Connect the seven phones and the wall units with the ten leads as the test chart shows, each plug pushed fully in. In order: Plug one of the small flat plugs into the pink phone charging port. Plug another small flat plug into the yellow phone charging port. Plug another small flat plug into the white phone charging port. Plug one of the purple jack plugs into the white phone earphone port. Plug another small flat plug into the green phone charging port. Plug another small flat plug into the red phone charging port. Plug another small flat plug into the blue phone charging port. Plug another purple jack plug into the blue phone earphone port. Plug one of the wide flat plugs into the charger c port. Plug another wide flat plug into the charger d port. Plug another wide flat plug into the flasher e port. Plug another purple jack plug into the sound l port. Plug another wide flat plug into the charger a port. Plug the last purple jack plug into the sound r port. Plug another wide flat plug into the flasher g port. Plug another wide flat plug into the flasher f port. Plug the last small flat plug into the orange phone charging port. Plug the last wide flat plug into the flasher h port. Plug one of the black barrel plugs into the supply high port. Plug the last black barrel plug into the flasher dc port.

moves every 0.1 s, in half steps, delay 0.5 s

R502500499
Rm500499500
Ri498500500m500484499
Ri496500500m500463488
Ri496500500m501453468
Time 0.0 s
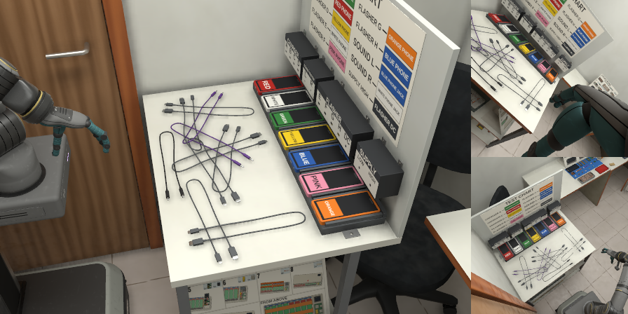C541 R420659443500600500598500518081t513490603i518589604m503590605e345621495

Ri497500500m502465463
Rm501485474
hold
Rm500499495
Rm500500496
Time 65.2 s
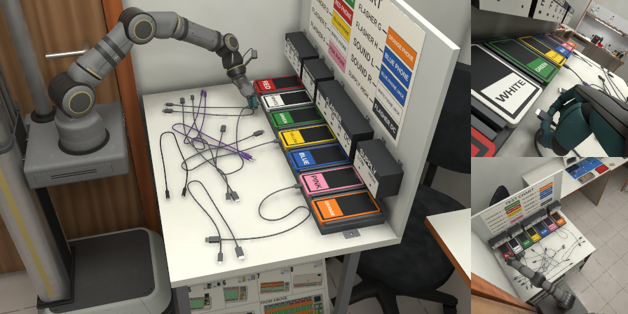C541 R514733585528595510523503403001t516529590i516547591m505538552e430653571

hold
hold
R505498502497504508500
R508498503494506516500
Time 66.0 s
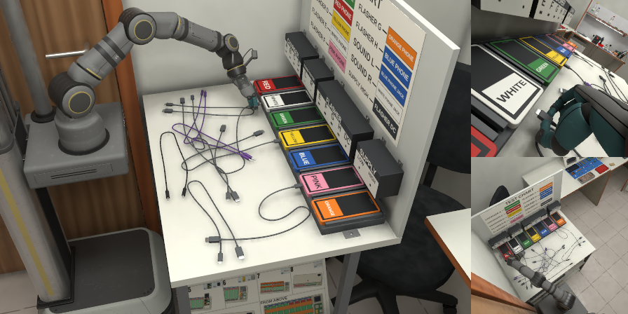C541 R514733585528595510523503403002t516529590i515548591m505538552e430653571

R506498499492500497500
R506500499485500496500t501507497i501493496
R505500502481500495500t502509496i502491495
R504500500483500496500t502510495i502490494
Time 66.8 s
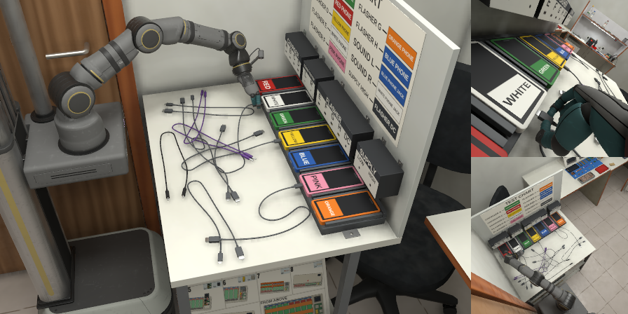C541 R516732586523597501520497402002t515529590i515548591m505538552e434662573

R504500498529500507500
R506500498524498505500i503486492
R504500500510498502500
R504498500495500498500
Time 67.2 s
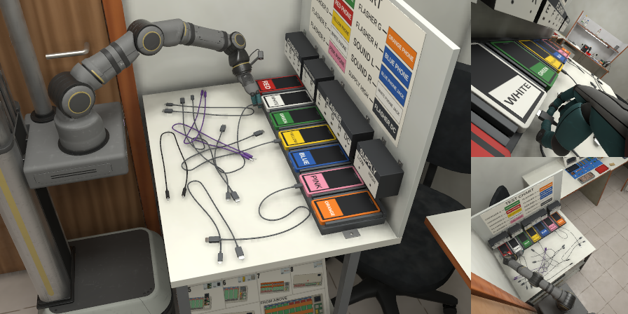C541 R516733585523597498519493402001t515529589i517548591m505538552e435663573

R504498500486500497500
R504500500483500496500
R504500500
hold
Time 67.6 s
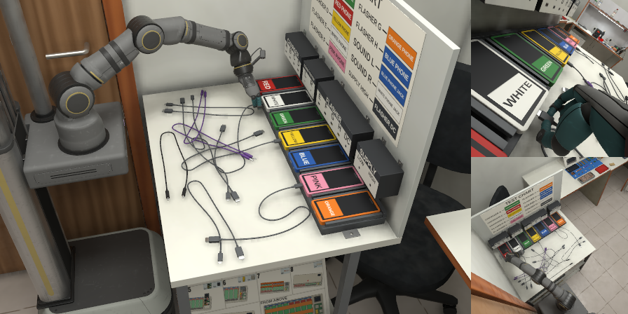C541 R516733586520597515519511403001t515529590i515548591m505538552e436657567

R504500500497500499500
hold
hold
hold
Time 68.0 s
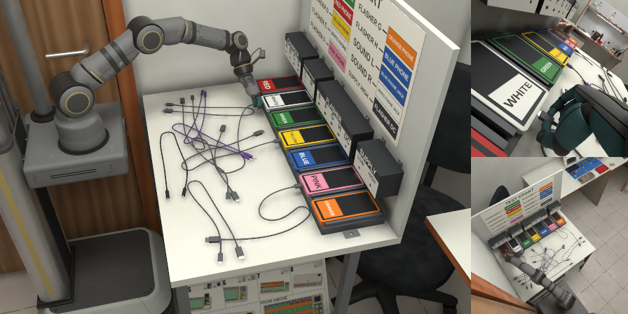C541 R516733586521597509520505402001t515529590i515548591m505538552e436659569

hold
Rt504519488i504483488
Ri504482487
Rt505521487i505481487
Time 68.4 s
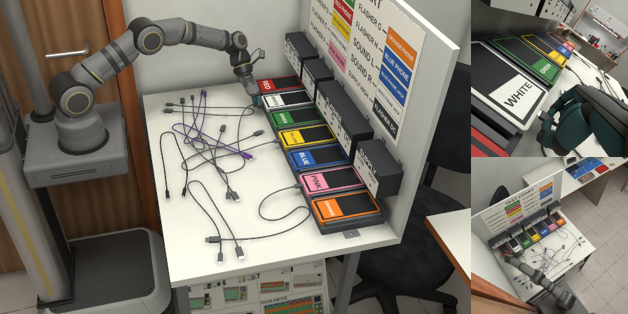C541 R516733586521597506520502402001t514529590i515548591m505538552e436660570

R507500501
R510500502
R512500503
hold
R512500503
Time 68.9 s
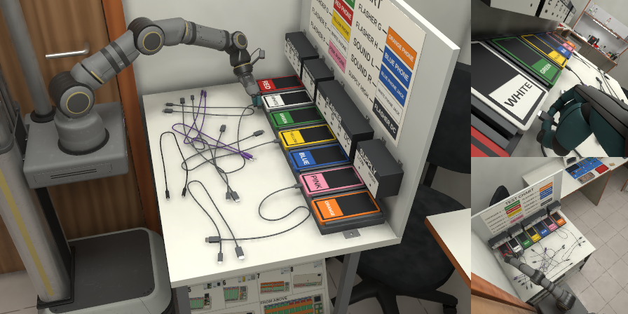C541 R517733586521597506520502402001t514529590i516548591m505538552e436660570

hold
hold
hold
hold
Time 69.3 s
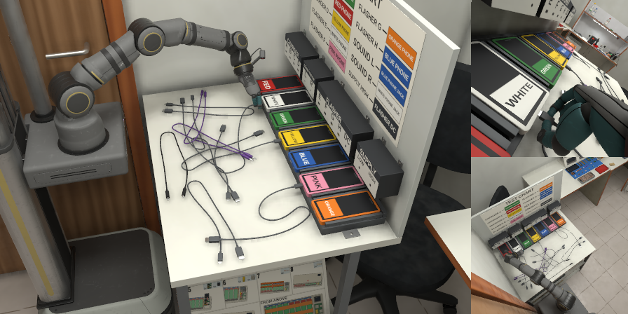C541 R517733586521598506519502402001t514530590i515548591m505538552e436661570

hold
R504500500t504516491i503484491
R502498499t501506497i501494497
Rt500499500i500500501
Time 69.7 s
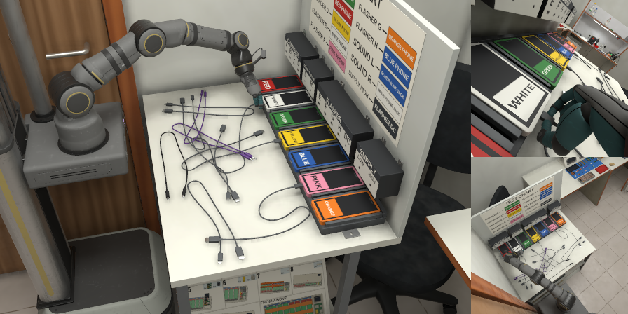C541 R518733586521597506519502402001t514530590i515548591m505538552e437662570

R500500500t500499500i500501500
R495500498t500498500i500501500
R488502497t501498500i500502499
R480502493t500495500i499505499m500500502
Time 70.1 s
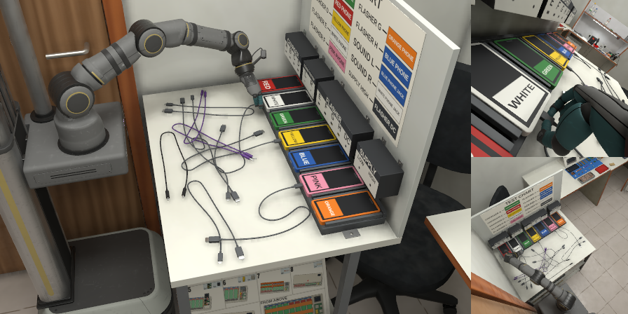C541 R518733586522597506519502402001t514530590i515548591m505538552e437662570

R476502491t500496500i499505499m500499505
R482500493t500498500
Ri500501500m500500505
Rm500500505
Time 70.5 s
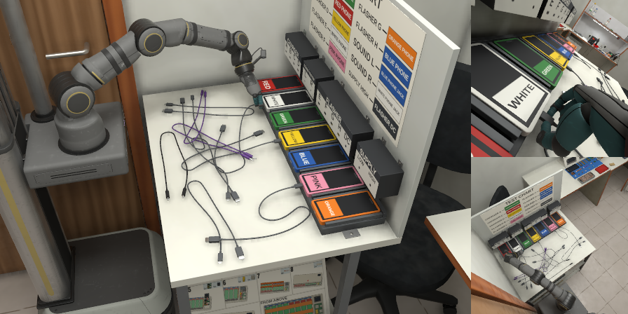C541 R517733586522597506520502402004t514528590i515550592m505538552e436661570

Rm500500504
Rm500500503
hold
Rm500500501
